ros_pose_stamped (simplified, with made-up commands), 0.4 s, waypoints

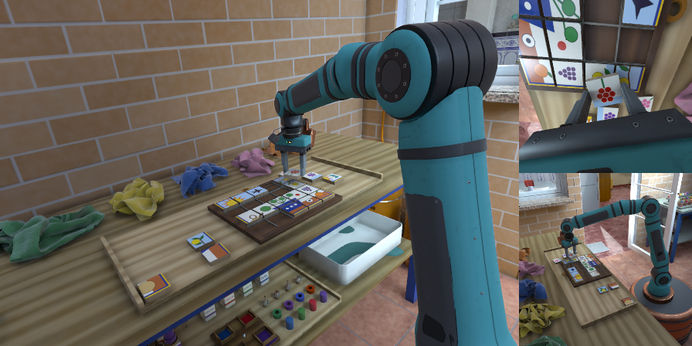R 726 -219 78, 0 0 -100, 93 37 -1, 53. Camera -20 380 457, 79 -49 -37, -55 -83 -9
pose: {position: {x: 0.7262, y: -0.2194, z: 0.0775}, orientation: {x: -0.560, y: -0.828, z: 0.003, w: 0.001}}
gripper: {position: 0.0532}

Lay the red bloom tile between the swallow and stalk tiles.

pose: {position: {x: 0.7105, y: -0.1350, z: 0.0773}, orientation: {x: -0.180, y: -0.984, z: -0.001, w: 0.000}}
gripper: {position: 0.0433}
